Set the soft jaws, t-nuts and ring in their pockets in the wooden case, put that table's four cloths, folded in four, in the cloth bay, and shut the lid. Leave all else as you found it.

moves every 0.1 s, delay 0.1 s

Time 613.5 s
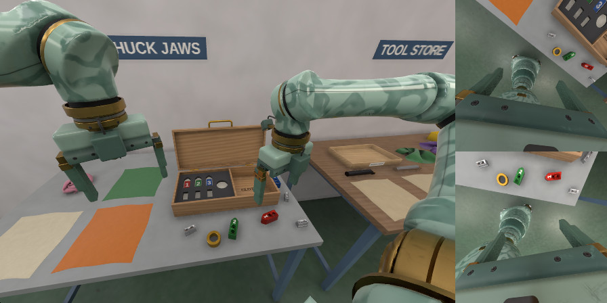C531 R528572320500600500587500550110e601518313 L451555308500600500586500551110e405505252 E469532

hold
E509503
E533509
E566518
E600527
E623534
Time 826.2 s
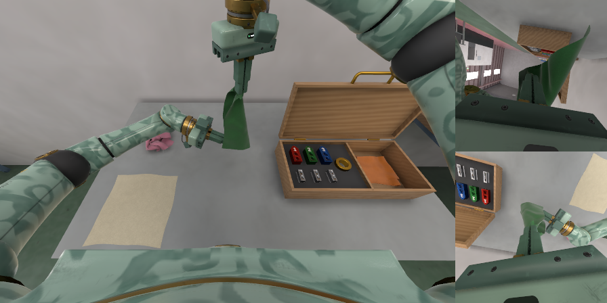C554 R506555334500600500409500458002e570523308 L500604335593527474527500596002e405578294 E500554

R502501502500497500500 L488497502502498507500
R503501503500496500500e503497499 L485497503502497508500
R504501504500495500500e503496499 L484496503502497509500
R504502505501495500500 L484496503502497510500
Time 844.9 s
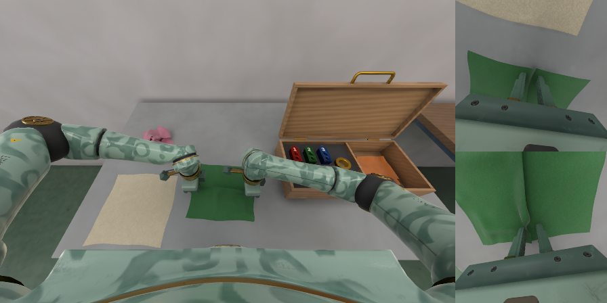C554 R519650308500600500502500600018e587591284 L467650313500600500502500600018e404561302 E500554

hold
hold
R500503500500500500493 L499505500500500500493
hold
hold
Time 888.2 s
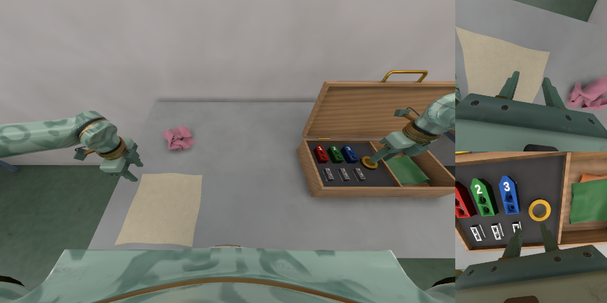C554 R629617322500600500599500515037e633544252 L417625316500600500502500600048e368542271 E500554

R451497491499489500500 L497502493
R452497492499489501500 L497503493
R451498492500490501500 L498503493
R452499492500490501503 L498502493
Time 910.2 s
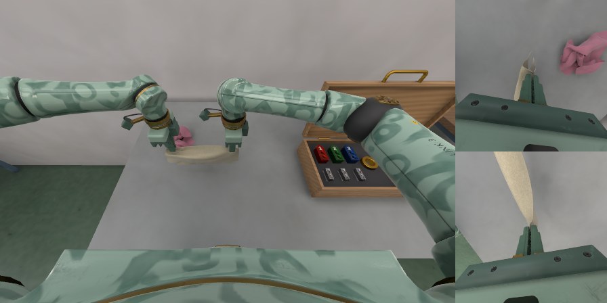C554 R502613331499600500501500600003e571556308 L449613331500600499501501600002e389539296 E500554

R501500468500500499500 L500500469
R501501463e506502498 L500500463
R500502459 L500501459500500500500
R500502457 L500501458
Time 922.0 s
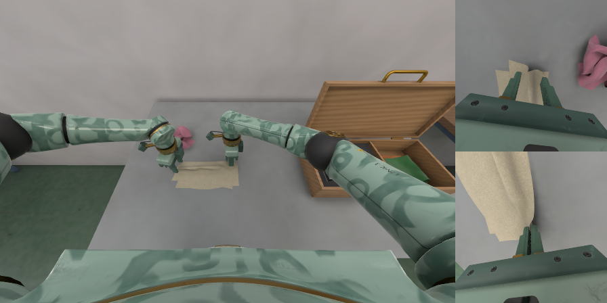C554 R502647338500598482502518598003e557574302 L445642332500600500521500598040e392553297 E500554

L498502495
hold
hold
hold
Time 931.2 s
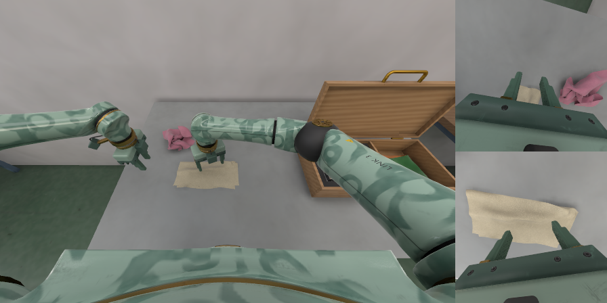C554 R481637330500600499595500530082e547568305 L420625327500600500502500600038e373543279 E500554

R491508495500516500500 L491495502
R493509495500515500500 L492495503
R494510496500513501503 L493495503
R495510497500510501500 L495496502
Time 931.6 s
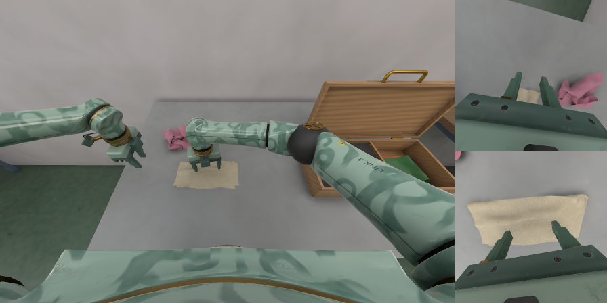C554 R478640328500600500599500510082e544569304 L417623328500600500502500600038e372542278 E500554

R496508498500507500500 L496498501
R498505498500504500500
hold
hold
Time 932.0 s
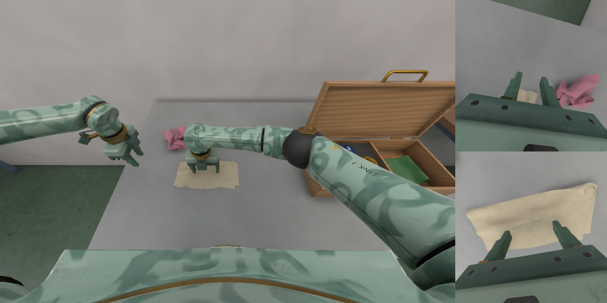C554 R476644327500600499600500499085e542571302 L415622329500600500502500600038e371542277 E500554

R500499500
hold
hold
hold
R501507499501500500500
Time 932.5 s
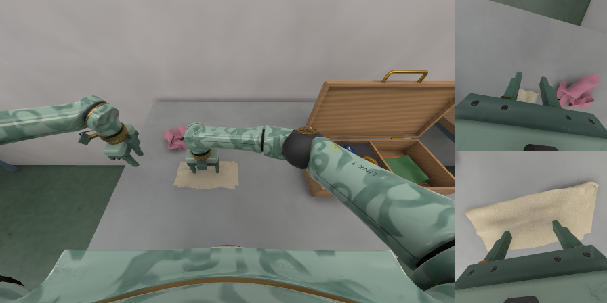C554 R476644327500600499600500499085e542571302 L415623329500600500502500600038e371542277 E500554

R502513499
R502514500
R501510500
R500507500
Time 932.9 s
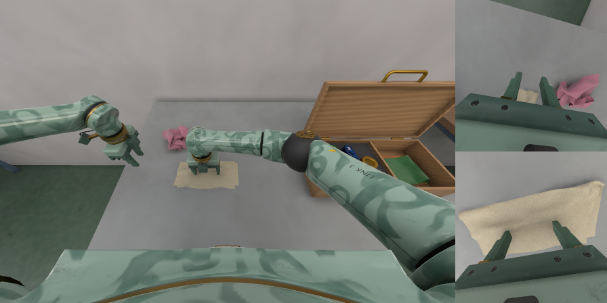C554 R476648327500600500600500499085e541573301 L415623329500600500502500600038e371542277 E500554

R500506500500500500497
R500504500500500500496
R500504499500500500490
hold
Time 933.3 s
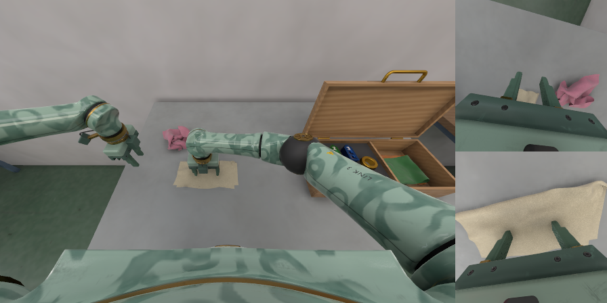C554 R476650328500600500600500499081e540574301 L415622329500600500502500600038e371542278 E500554

R501504499500500500493
L500499500
R501504500500500500490
R501504500500500500490
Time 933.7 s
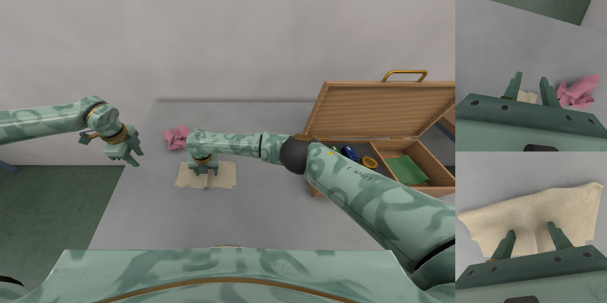C554 R476650327500600500600500499057e540574301 L415622329500600500502500600038e371542277 E500554

R501504500500500500494
hold
R501504500500501500490
R501504499500501500490
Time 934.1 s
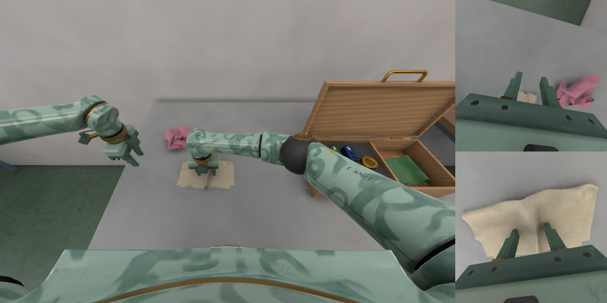C554 R476650328500600500600500499043e540574301 L415622329500600500502500600038e371542277 E500554

R501504499500500500492
hold
R501504500500500500492
hold
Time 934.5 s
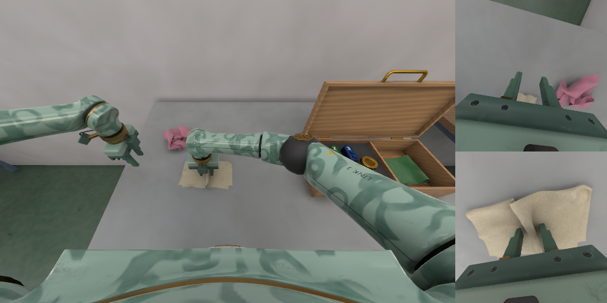C554 R476650327500600500600500499027e540574301 L415622329500600500502500600038e371542277 E500554

R501504500500500499490
R501504500500500499490
R501504500500500500493
hold
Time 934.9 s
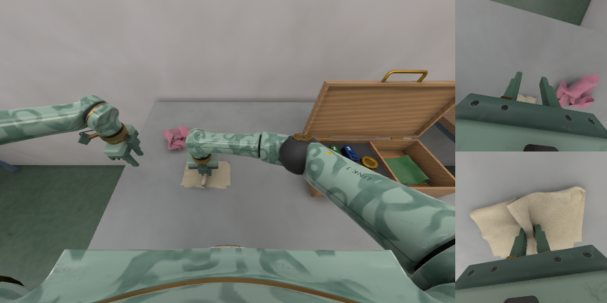C554 R476650328500600500600500499013e540574301 L415622329500600500502500600038e371542277 E500554

R501504499500500500494
R501504499500500500494
R501504499500500500495
R501504499500500500495
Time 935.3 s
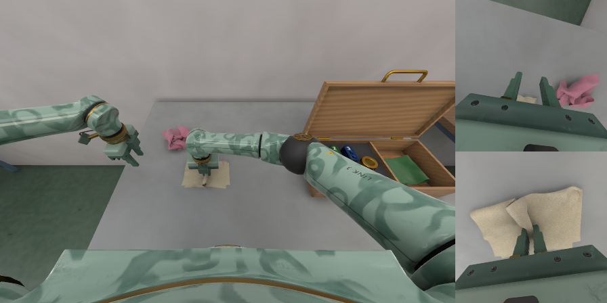C554 R476650328500600501600500499010e540574301 L415622329500600500502500600038e371542277 E500554

R501504499500501500495
hold
hold
R501500499
R501496499
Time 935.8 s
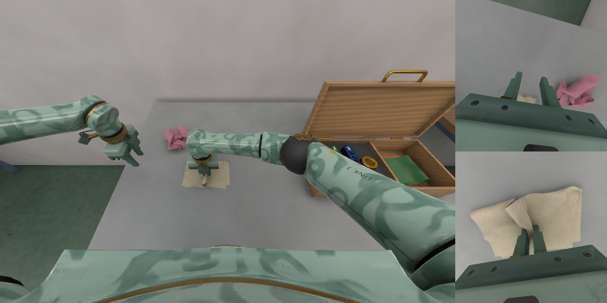C554 R476650327500600501600500498010e541574301 L415622329500600500502500600038e371542277 E500554

R500491500
R500487500
R500484499
R500482500
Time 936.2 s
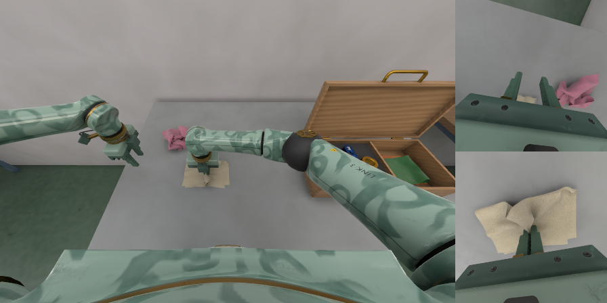C554 R476645327500600501600500498003e542572302 L415622329500600500502500600038e371542277 E500554

R500480500
R501479500
R501477499
R500476499
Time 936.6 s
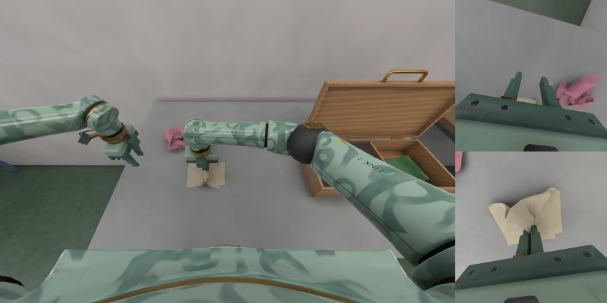C554 R476637327500600501600500498003e544568304 L415622329500600500502500600038e371542277 E500554

R500475499
R500475500
R501475500
R501475500
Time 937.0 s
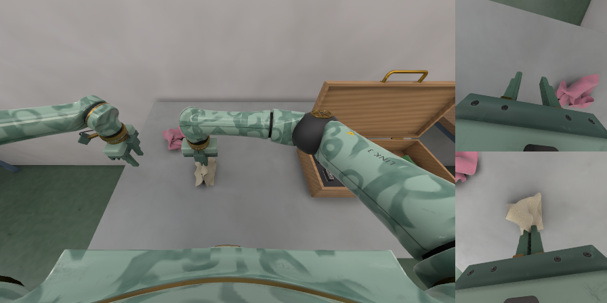C554 R476627327500600501600500498003e545562306 L415622329500600500502500600038e371542277 E500554

R501474499
R502474499
R503474500
R503475500
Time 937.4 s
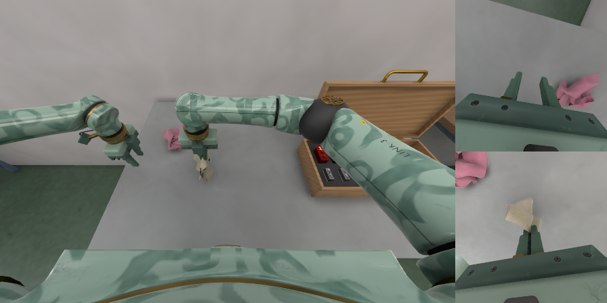C554 R477615327500600501600500498003e547554309 L415622329500600500502500600038e371542277 E500554

R504476501
R504479501
R503482500
R503486499
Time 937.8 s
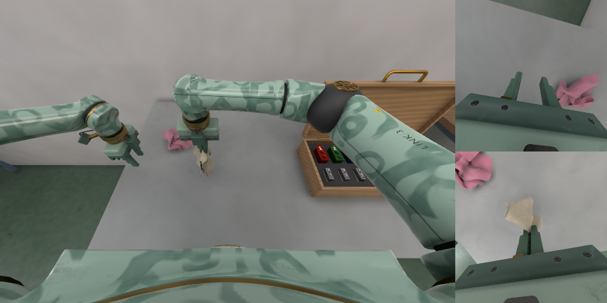C554 R478607328500600501600500498003e549549310 L415622329500600500502500600038e371542277 E500554

R502491500
hold
hold
hold
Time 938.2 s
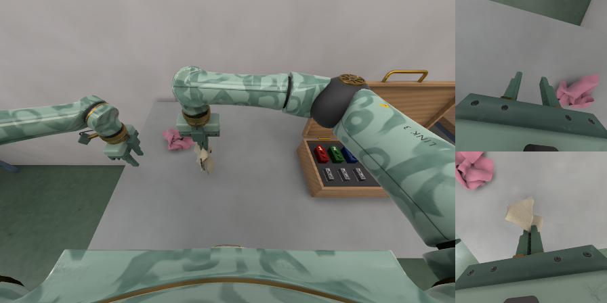C554 R479604328500600501600500498003e549546310 L415622329500600500502500600038e371542277 E500554

R500500499
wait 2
B500491500
B501476500
L503498499500500501500 B502462500
B503454500
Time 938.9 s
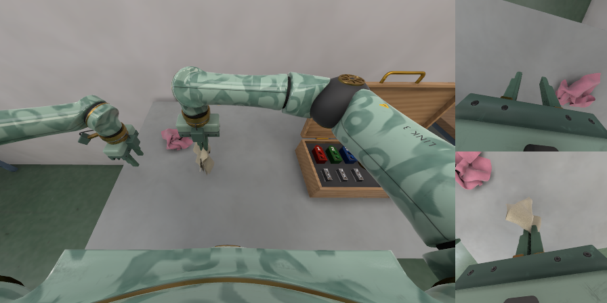C554 R479604328500600501600500498003e553546310 L415623329501600500502500600038e375542277 E500554

L503499500 B503455500
B502463501
B501480500
hold
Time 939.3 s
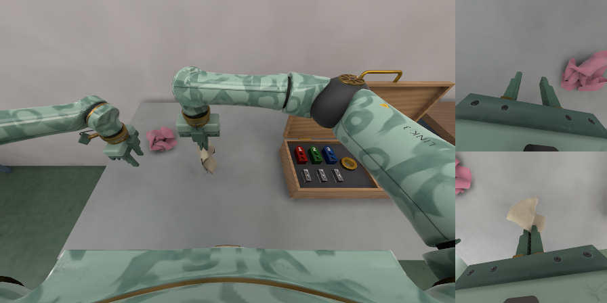C554 R478604328499600501600501498003e549546310 L414622329499600500502500600038e371542277 E500554

hold
hold
hold
hold
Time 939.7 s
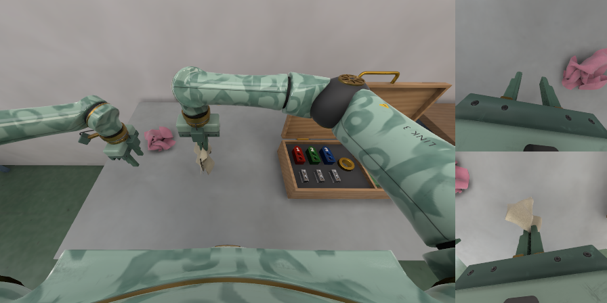C554 R479604328500600501600500498003e550546310 L415622329500600500502500600038e372542277 E500554

hold
hold
hold
hold
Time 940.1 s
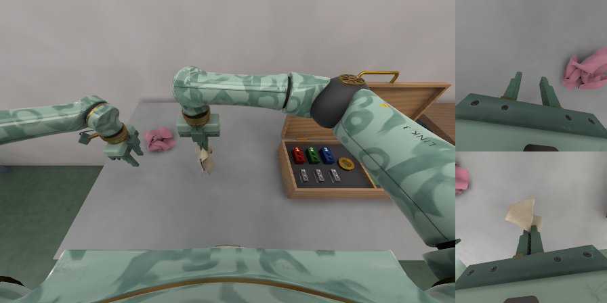C554 R479604328500600501600500498003e550546310 L415622329500600500502500600038e372542277 E500554

hold
hold
hold
hold
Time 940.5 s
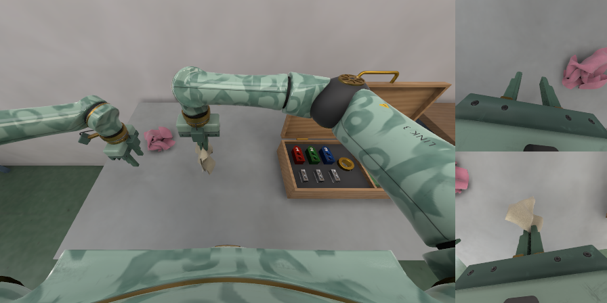C554 R479604328500600501600500498003e549546310 L415622329500600500502500600038e371542277 E500554

hold
hold
hold
hold
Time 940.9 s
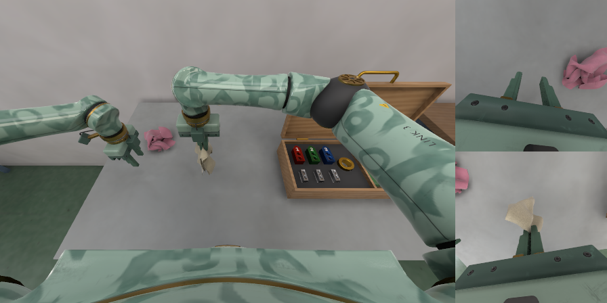C554 R479604328500600501600500498003e549546310 L415622329500600500502500600038e371542277 E500554

R509498500
R518496500
R526494501
R530493501
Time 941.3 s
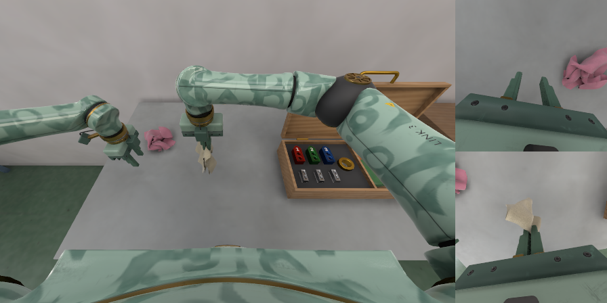C554 R482603328500600501600500498003e553546310 L415622329500600500502500600038e372542277 E500554

R534492501
R537491501
R540491501499500500500
R541491501e537497494
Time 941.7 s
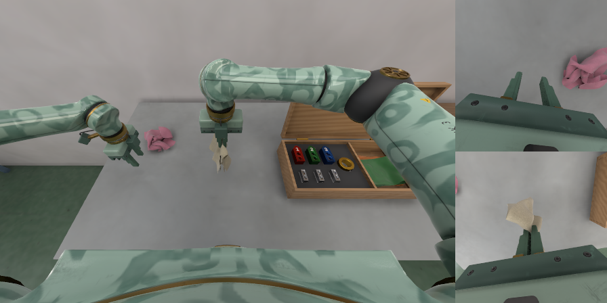C554 R496600328499600501600501498003e567543310 L415622329500600500502500600038e371542277 E500554

R542491501499500499500e536498492
R542491502499500499500
R542492502
R543494501
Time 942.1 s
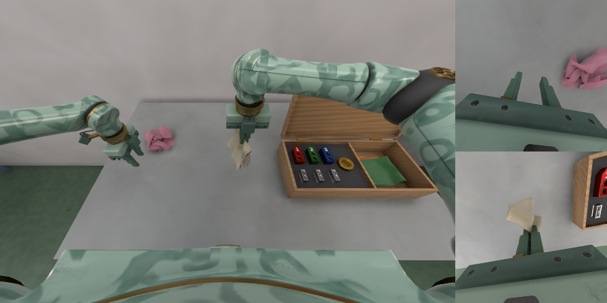C554 R515596329499600500600501498003e587542305 L415623329500600500502500600038e371542277 E500554

R544495501
R544495501
R544496501
R545496500e533503478
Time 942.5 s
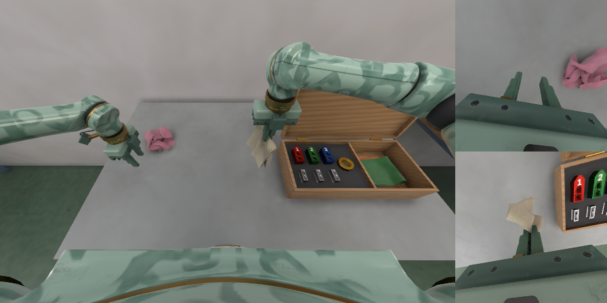C554 R531594329499600500600501498003e598541300 L415623329500600500502500600038e371542277 E500554

R545496500
R545497500
R545497501
R545499500
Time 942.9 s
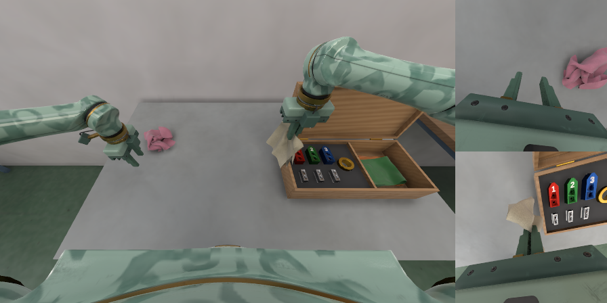C554 R550593330500600500600500498003e611541289 L415622329500600500502500600038e371542277 E500554

R546499500
R547500500
R547501500
R548503500
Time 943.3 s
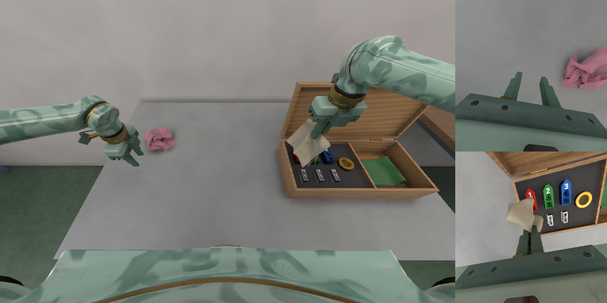C554 R572592329500600500600500499003e623542275 L415622329500600500502500600038e371542277 E500554

R546505500
R543507500
R541510499
R539512500500500500500
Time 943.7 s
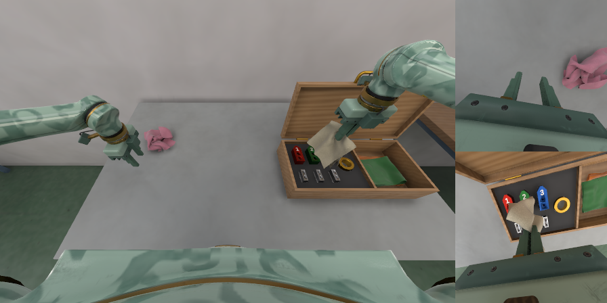C554 R589595329500600500600500499003e628543268 L415622329500600500502500600038e371542277 E500554

R535514500
R533516500
R530517500
R529517500
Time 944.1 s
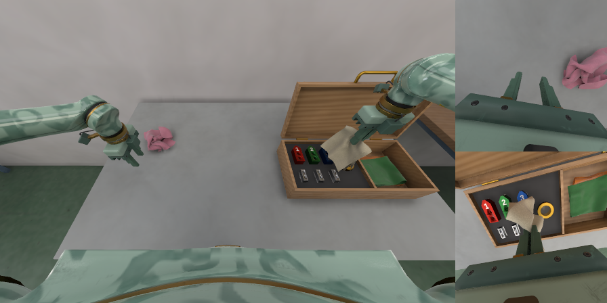C554 R605601329499600500600501499003e630544261 L415622329500600500502500600038e371542277 E500554

R528518499
R527518499
R525518500
R525517500
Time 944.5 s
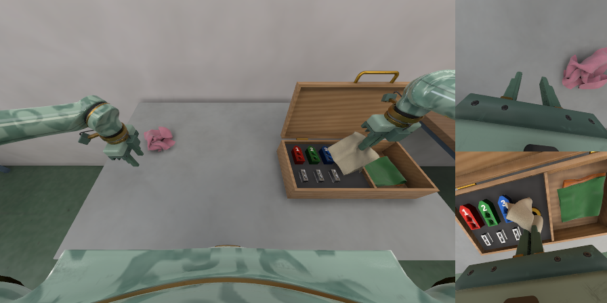C554 R618609329500600500600500499003e631546258 L415622329500600500502500600038e371542277 E500554

R524515500
R524514500
R523513499
R522512499
